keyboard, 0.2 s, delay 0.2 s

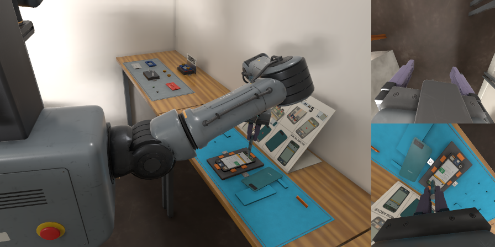R 273 601 839, 0 100 0, -97 0 23, 14. L -366 800 838, 0 100 0, 98 0 19, 94. Base. Camera 1572, 2 55 84, 100 -3 0

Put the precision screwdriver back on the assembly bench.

R> d19 r3 s32 k1 q16 l5 x9
